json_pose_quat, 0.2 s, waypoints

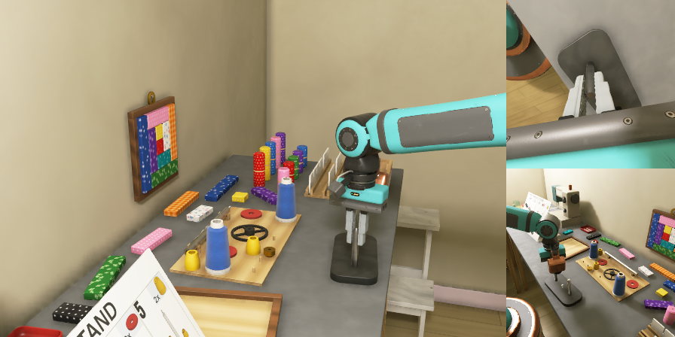R 436 -99 85, 0 0 -100, 100 9 0, 13. Base. Camera 30 866 572, 54 -78 -31, -82 -57 0
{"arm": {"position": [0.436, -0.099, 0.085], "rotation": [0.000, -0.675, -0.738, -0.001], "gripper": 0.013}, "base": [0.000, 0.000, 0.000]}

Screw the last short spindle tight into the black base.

{"arm": {"rotation": [0.000, -0.859, -0.512, -0.001], "gripper": 0.000}}
